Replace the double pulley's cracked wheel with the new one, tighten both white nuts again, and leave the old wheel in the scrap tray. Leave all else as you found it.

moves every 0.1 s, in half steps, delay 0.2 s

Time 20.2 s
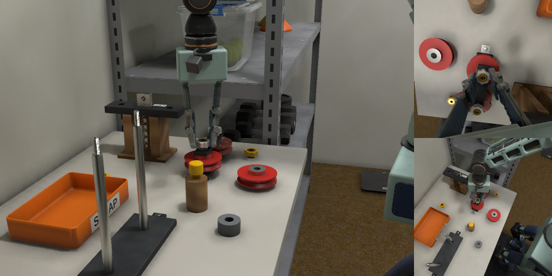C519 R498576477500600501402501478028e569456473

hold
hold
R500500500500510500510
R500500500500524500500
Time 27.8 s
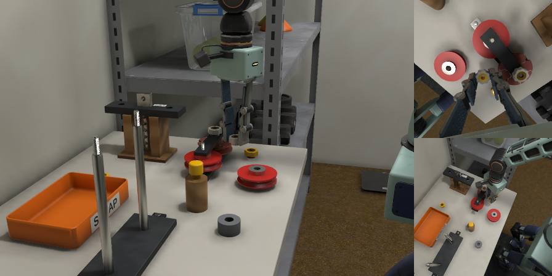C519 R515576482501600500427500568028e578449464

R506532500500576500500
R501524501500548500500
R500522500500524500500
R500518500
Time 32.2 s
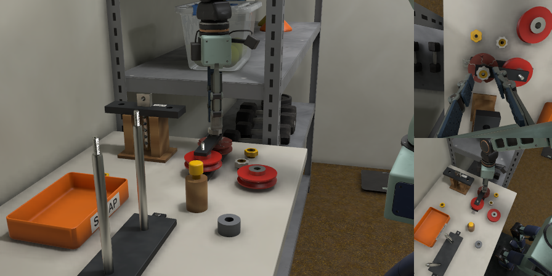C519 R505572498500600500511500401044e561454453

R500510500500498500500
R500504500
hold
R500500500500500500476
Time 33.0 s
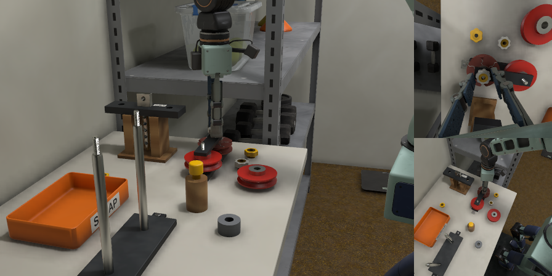C519 R505576498500600500513500401032e560455454

hold
hold
R500500500500500500490
hold
hold
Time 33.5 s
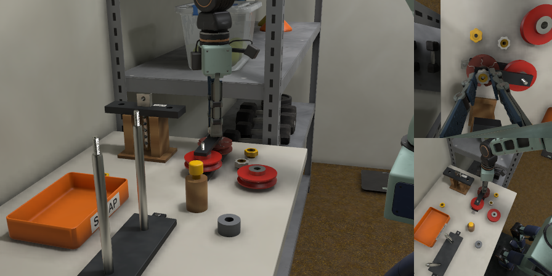C519 R505577498500600500513500401028e560455454

hold
hold
R500500500500484500500
R500500500500462500500
R500500500500430500500
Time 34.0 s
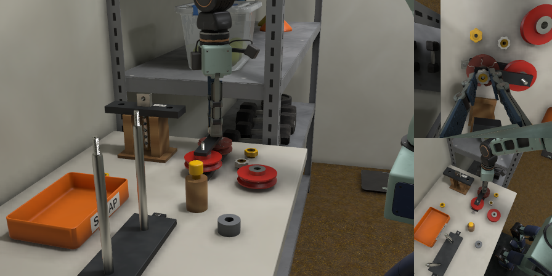C519 R505577498500600500514500401028e560455454

R500500500500404500500e516496526
R500500500500392500500
R500500500500390500500
R500500500500390500500
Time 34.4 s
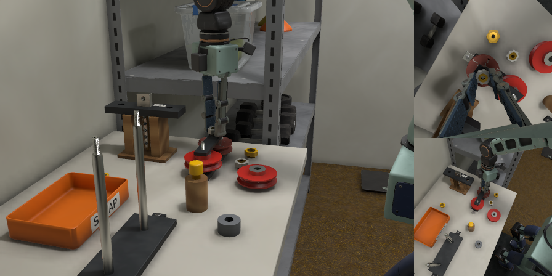C519 R505576498500600500565500424028e561454457

R500500500500390500500
R500500500500388500500
R500500500500388500500
R500500500500390500500
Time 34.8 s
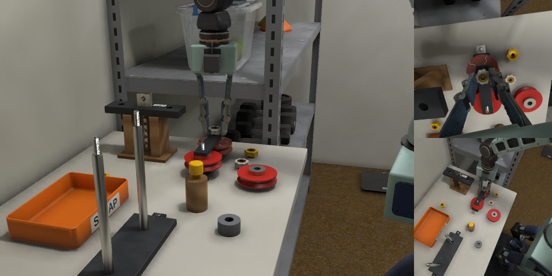C519 R505576498500600500600500497028e564454462

R500500500500390500500
R500500500500390500500
R503500500500390500500
R503500500499390501500
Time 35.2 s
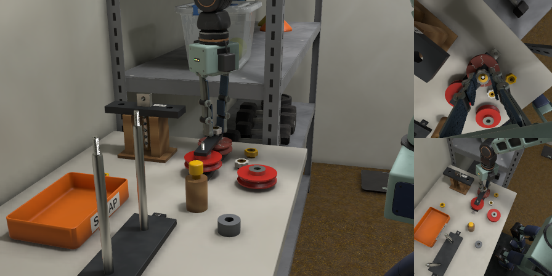C519 R505576498501600500569500572028e567454466

R503500500499390501500
R501500499500390500500
R501500499500388500500
R503500500499390501500
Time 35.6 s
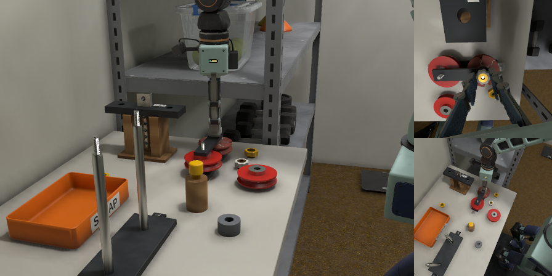C519 R504576498500600500494500600028e569455471

R503500500499392501500e519508529
R503500500500390500500
R503500500500388500500
R503500500500388500500
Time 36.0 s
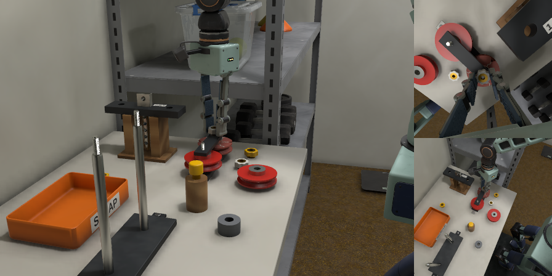C519 R504576498500600500422500563028e572456476

R503500500499390501500
R503500500499398501500
R503500500499412501500
R503500500499444501500
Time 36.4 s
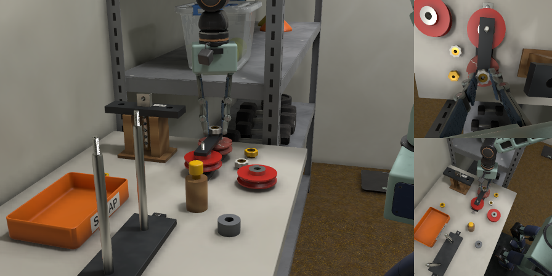C519 R504576498501600500400501495028e575458482

hold
hold
hold
R503500500499510501510
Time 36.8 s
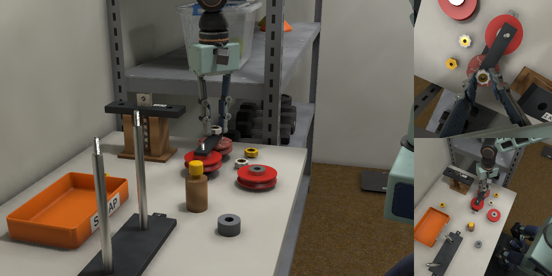C519 R504576498501600500411501454028e577460486

R503500500499524501500
R500500500499560501500
R499500499500594500500e489490480
R499500499500608500500
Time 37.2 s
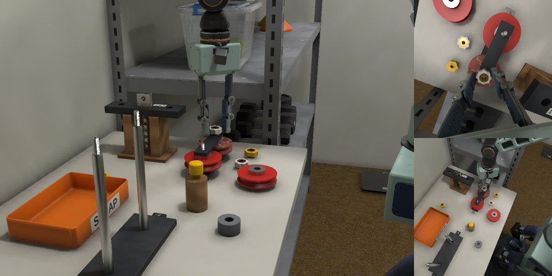C519 R505576499500600500408500461037e577459485

R500500500500608500500
R499498501500610500500
R500498500499610499500
R500500500499612499500
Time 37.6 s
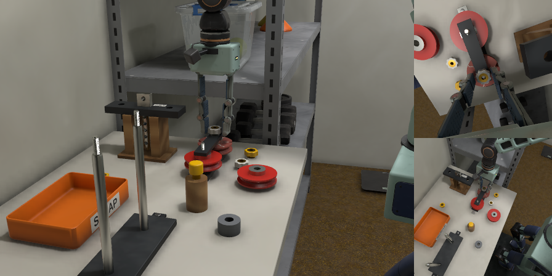C519 R505576498500600500410500544038e575457480

R499500501500612500500
R500500500501608499500
R500500500499608499500
R500500500500610500500
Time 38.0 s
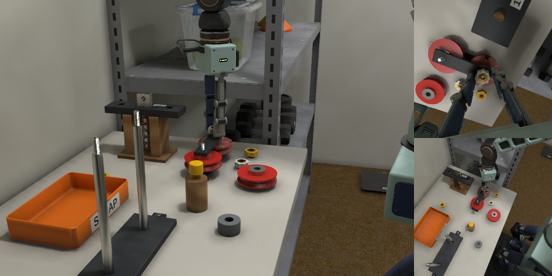C519 R505576499500600500473500596038e571455474

R500500500500612500500
R501500499500610500500
R500500500499610499500
R500500500499610499500
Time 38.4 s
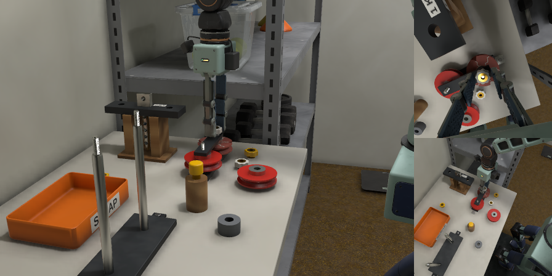C519 R505576498500600500553500585038e568454468

R499500501500610500500
R500500500501612499500
R500500500500612500500
R500500500500608500500e492500486
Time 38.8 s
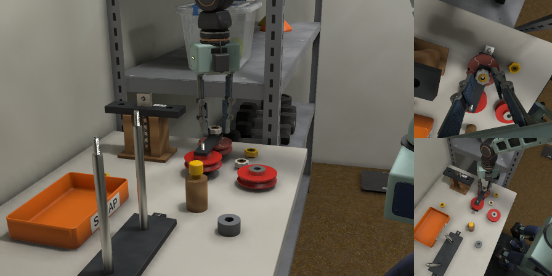C519 R505576498500600500596500529038e566454464

R500500500500608500500
R500500500500606500500
R499500499500594500500
R500500500500566500500
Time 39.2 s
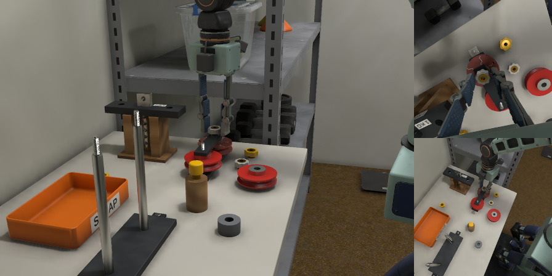C519 R505576498500600500580500441038e563454460

R500500500500540500482
R501500501500518500500
R500500500
R500500500500486500500
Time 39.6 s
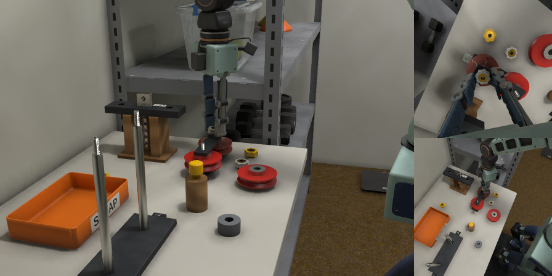C519 R505576498500600500548500412030e561454457

R500500500500464500500
R500500500500432500500
R500500500500404500500
R500500500500390500500
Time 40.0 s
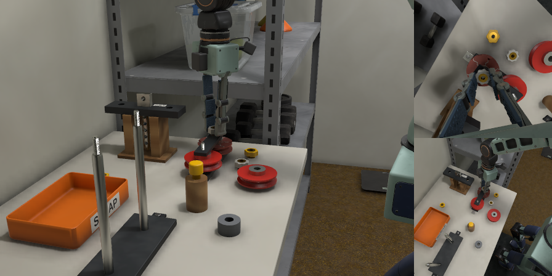C519 R505576498500600500557500418028e562454457

R500500500500390500500
R500500500500388500500
R500500500500388500500
R500500500500390500500
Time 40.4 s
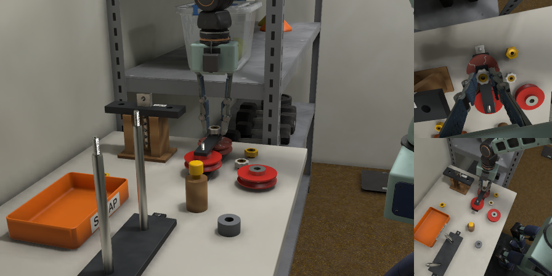C519 R505576498500600500600500491028e564454461

R500500500500388500500
R500500500500390500500
R501500499500390500500e516502526
R501500499500388500500
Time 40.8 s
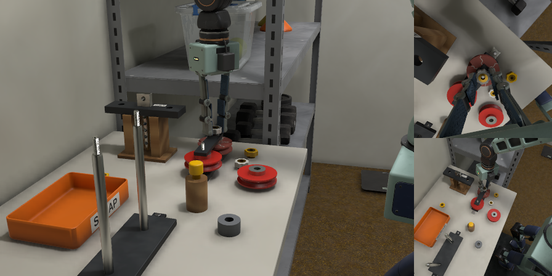C519 R504576498500600500573500568028e567454466

R501500499500388500500
R501500499500390500500
R503500500499388501500
R503500500499388501500
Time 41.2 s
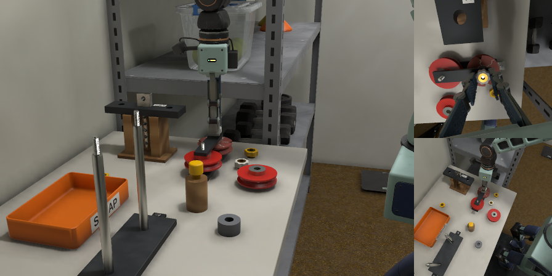C519 R504576498501600500499500600028e569455471

R503500500500388500500
R501500499500388500500
R503500500501390501500
R503500500501388501500
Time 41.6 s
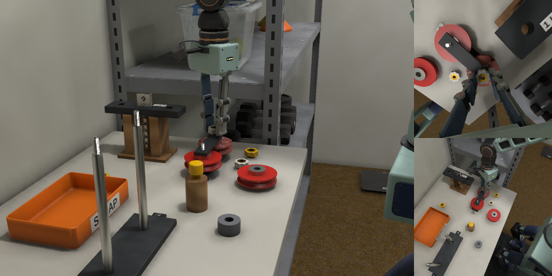C519 R504576498501600500425500566028e572456476

R503500500499388501500
R501500501499392501500e520514536
R501500501499404501500
R501500501499438501500
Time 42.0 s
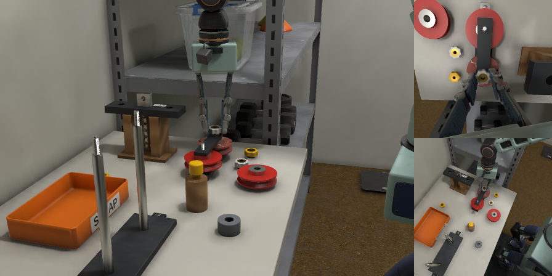C519 R504576498501600500401501489028e575458482

hold
hold
hold
R501500501499510501510
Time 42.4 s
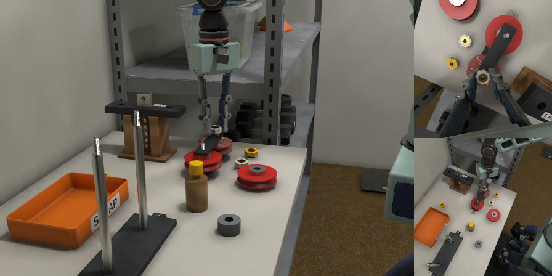C519 R504576498501600500411501454028e577460486

R501500501499524501500
R500500500500560500500
R499500499500594500500
R499500499500608500500
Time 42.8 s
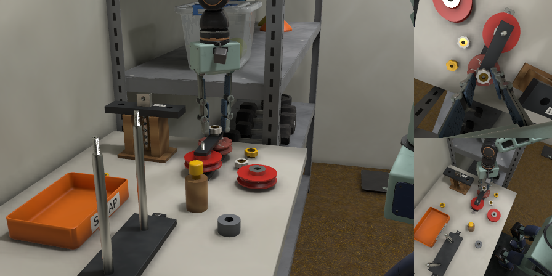C519 R505576499500600500406500466038e577459485

R500500500500612500500
R500500500500612500500
R500500500500610500500
R500500500500610500500
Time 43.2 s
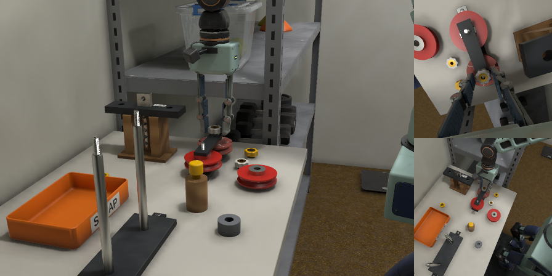C519 R505576499500600500406500535038e574457479

R500500500499608499500
R500500500499612499500
R499500501500610500500
R500500500500612500500
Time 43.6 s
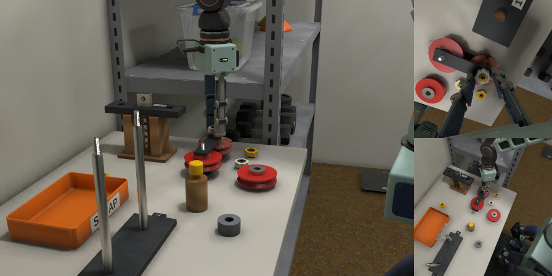C519 R505576498500600500462500593038e571455473

R501500499500612500500
R500500500499612499500e491498484
R500500500499610499500
R500500500501610499500
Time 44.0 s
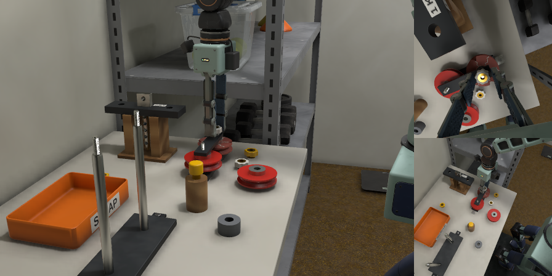C519 R505576498500600500552500585038e568454468

R499500499501612499500
R500500500500612500500
R501500501500610500500
R500498500500608500500
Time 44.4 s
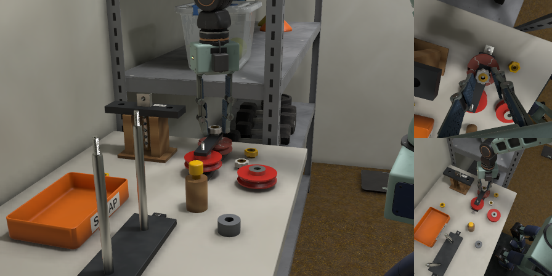C519 R505576498500600500598500518038e566454464

R499500499500608500500
R500500500500604500500
R500500500500594500500
R500500500500566500500
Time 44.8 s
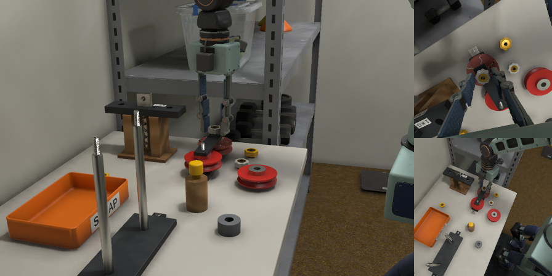C519 R505576498500600500586500449038e563454459

R500500500500538500482
R500500500500520500500
hold
R500500500500486500500
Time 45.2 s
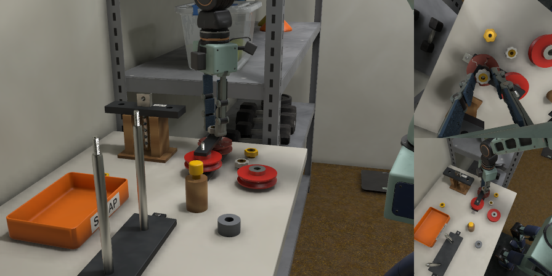C519 R505576498500600500548500412035e561454456

R500500500500464500500
R500500500500430500500
R500500500500404500500
R500500500500392500500e516500526
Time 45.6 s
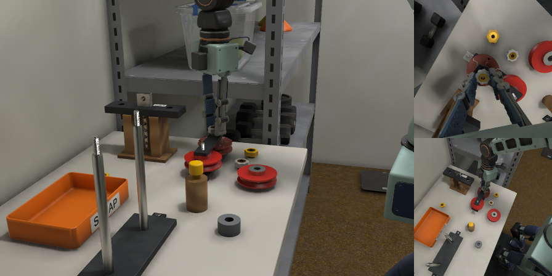C519 R505576498500600500557500418028e562454457

R500500500500388500500
R500500500500388500500
R500500500500390500500
R500500500500388500500
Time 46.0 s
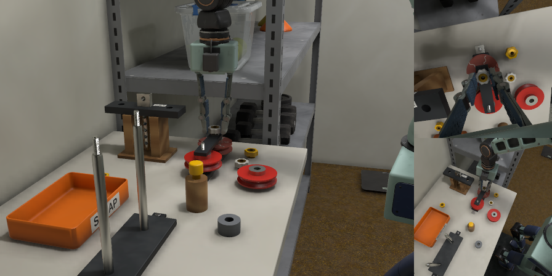C519 R505576498500600500600500491028e564454461

R500500500500388500500
R500500500500386500500
R500500500500388500500
R500500500500390500500
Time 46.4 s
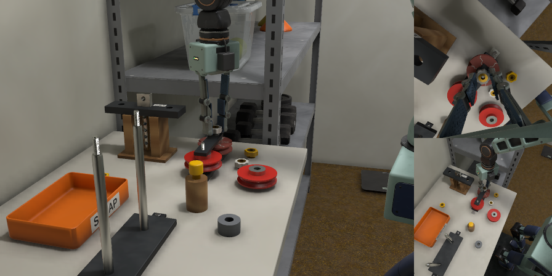C519 R505576498500600500573500568028e567454466

R500500500500390500500
R501500501499388501500
R501500501499390501500
R500500500500388500500e516506529
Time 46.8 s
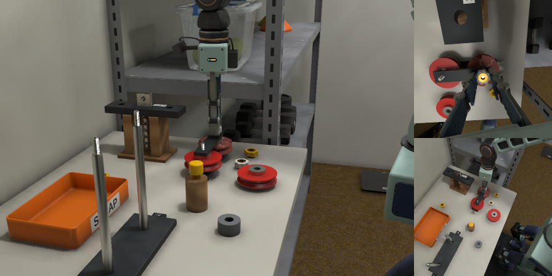C519 R504576498501600500509500600028e569455470

R500500500500388500500
R500500500500390500500
R501500501501390501500
R501500501500390503500
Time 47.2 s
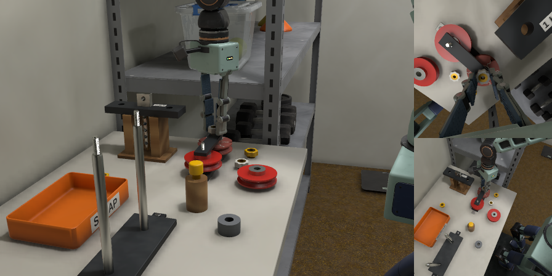C519 R504576498501600500425501566028e573456476

R501500501499390501500
R501500499500392500500
R501500499500400500500
R503500500500438500500
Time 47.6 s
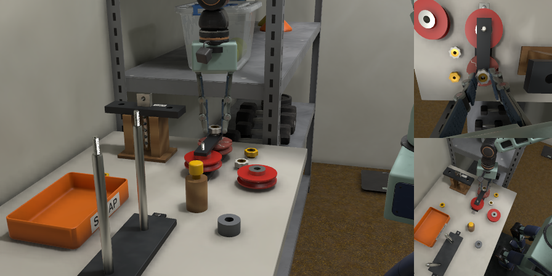C519 R504576498500600500400500500028e576458482

hold
hold
R501500501500500500490
hold
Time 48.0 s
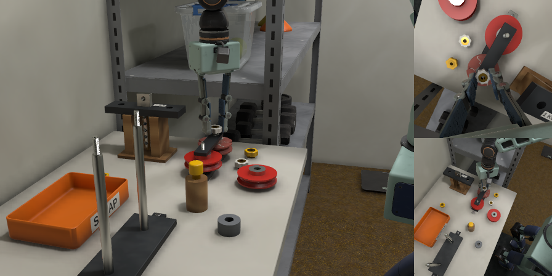C519 R504576498500600500411500454028e578459485

hold
R501500499500512500510
R501500499500526500500
R500500500500560500500
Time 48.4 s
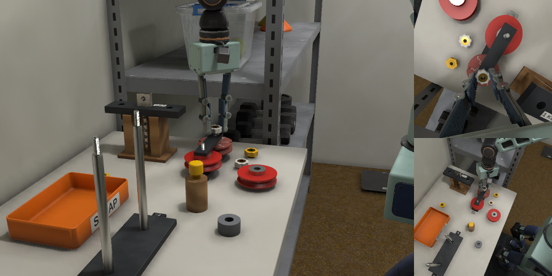C519 R504576498500600500411500454028e578459485

R499500501500592500500
R500500500500608500500
R500500500500612500500
R499500499500612500500
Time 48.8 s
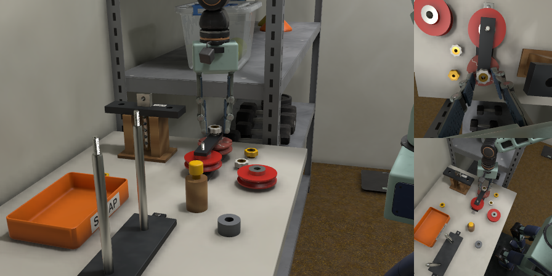C519 R505576499500600500400500494038e576458482

R499500499499610499500
R500500500499610499500e488494481
R500500500500610500500
R500500500500610500500
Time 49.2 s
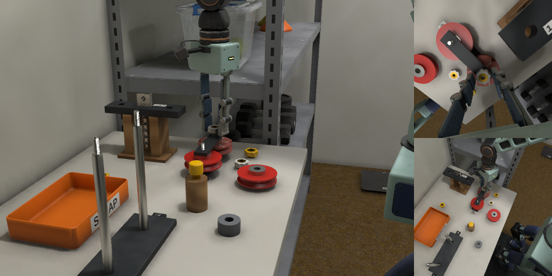C519 R505576498500600500428500570038e572456475

R500500500500610500500
R499500501500612500500
R500500500499610499500
R500500500499610499500
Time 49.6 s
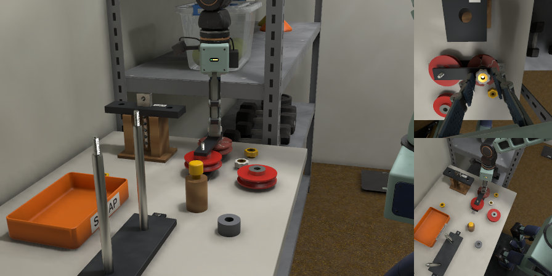C519 R505576498500600500514500599038e570454471

R500500500500612500500
R500500500500612500500
R500500500500610500500
R500500500500610500500
